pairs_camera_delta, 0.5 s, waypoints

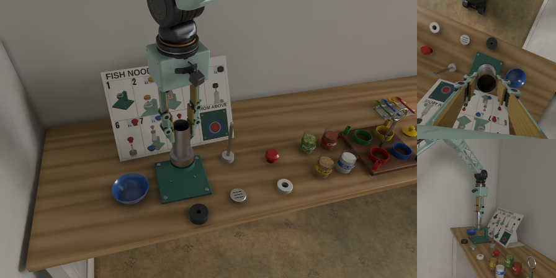R -75 -27 820, -4 71 70, -88 31 -36, 49. Camera 802, 3 -71 -70

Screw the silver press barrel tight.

position x=+0 y=+1 z=+0 rotation rx=-1.6 ry=+33.7 rz=+33.5 grip=-13
